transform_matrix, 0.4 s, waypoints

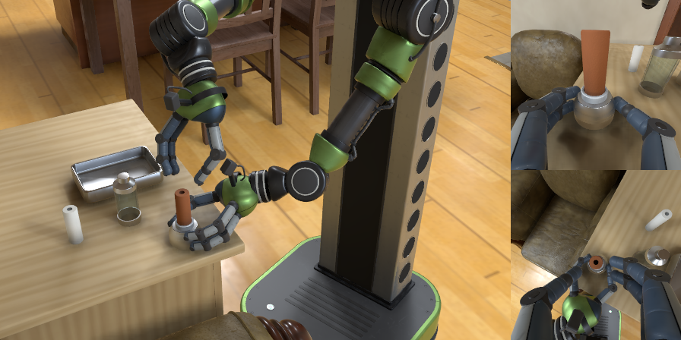R 544 -2 139, 46 8 -88, 17 -99 -1, 39, tips 0 -29 146, 12 28 147, -12 28 147. L 558 -1 21, 94 -24 -23, -27 -96 -7, 47, tips 0 32 145, 12 -30 146, -12 -35 145. Base. Camera 1147 661 751, -63 -53 -57, -64 77 -1
right matrix: 0.871 0.169 0.461 0.544 0.146 -0.986 0.084 -0.002 0.469 -0.006 -0.883 0.139; gripper: 0.039; thumb: 0.000 -0.029 0.146; index: 0.012 0.028 0.147; middle: -0.012 0.028 0.147
left matrix: 0.204 -0.266 0.942 0.558 -0.126 -0.962 -0.244 -0.001 0.971 -0.069 -0.229 0.021; gripper: 0.047; thumb: 0.000 0.032 0.145; index: 0.012 -0.030 0.146; middle: -0.012 -0.035 0.145
base: 0.000 0.000 0.000

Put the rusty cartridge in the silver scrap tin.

right matrix: 0.877 0.162 0.453 0.554 0.140 -0.987 0.082 0.000 0.460 -0.008 -0.888 0.100; gripper: 0.033; thumb: 0.000 -0.024 0.146; index: 0.012 0.023 0.147; middle: -0.012 0.023 0.147
left matrix: 0.207 -0.266 0.941 0.558 -0.127 -0.961 -0.244 -0.001 0.970 -0.069 -0.233 0.020; gripper: 0.032; thumb: 0.000 -0.001 0.134; index: 0.012 -0.002 0.137; middle: -0.012 -0.006 0.137
base: 0.000 -0.001 0.000
